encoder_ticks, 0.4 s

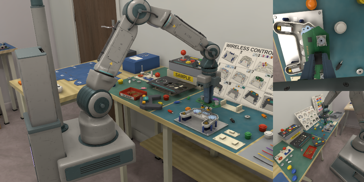R joints -10 28 -23 101 13 53 58, 563 -70 105, 1 -1 -100, 97 22 1, 15. Torso joints 439. Base. Camera -228 -1049 649, 38 85 -37, 90 -43 -5
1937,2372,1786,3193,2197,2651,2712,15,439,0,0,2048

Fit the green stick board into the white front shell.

1944,2368,1790,3261,2203,2590,2693,7,439,0,0,2048
